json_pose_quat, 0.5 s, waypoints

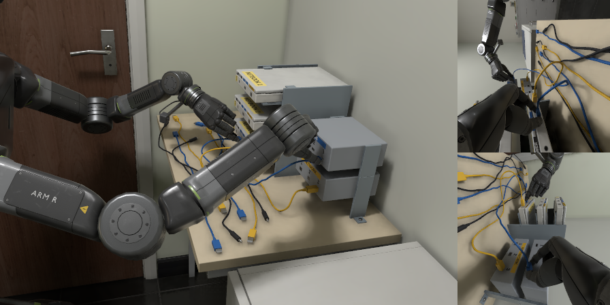R 751 -170 157, 73 11 -67, -5 99 12, 3, tips 13 33 126, 17 57 127, 6 45 63, -10 43 56, -22 41 51. L 658 107 88, 79 -11 -61, 6 99 -10, 2, tips 17 -34 125, 17 -58 127, 7 -45 63, -10 -43 56, -22 -42 51. Base. Camera 330 -893 576, 27 85 -46, 96 -28 4
{"right": {"position": [0.751, -0.170, 0.157], "rotation": [0.400, 0.001, 0.914, 0.063], "gripper": 0.003, "thumb": [0.013, 0.033, 0.126], "index": [0.017, 0.057, 0.127], "middle": [0.006, 0.045, 0.063], "ring": [-0.010, 0.043, 0.056], "little": [-0.022, 0.041, 0.051]}, "left": {"position": [0.658, 0.107, 0.088], "rotation": [0.439, 0.005, 0.897, -0.059], "gripper": 0.002, "thumb": [0.017, -0.034, 0.125], "index": [0.017, -0.058, 0.127], "middle": [0.007, -0.045, 0.063], "ring": [-0.010, -0.043, 0.056], "little": [-0.022, -0.042, 0.051]}, "base": [0.000, 0.000, 0.000]}

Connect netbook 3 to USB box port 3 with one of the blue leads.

{"right": {"position": [0.760, -0.173, 0.155], "rotation": [0.401, 0.001, 0.914, 0.062], "gripper": 0.000, "thumb": [0.017, 0.064, 0.114], "index": [0.022, 0.027, 0.113]}, "left": {"position": [0.667, 0.111, 0.084], "rotation": [0.441, 0.002, 0.895, -0.057], "gripper": 0.000, "thumb": [0.018, -0.062, 0.114], "index": [0.021, -0.027, 0.112], "middle": [0.006, -0.045, 0.064], "ring": [-0.010, -0.044, 0.056]}}
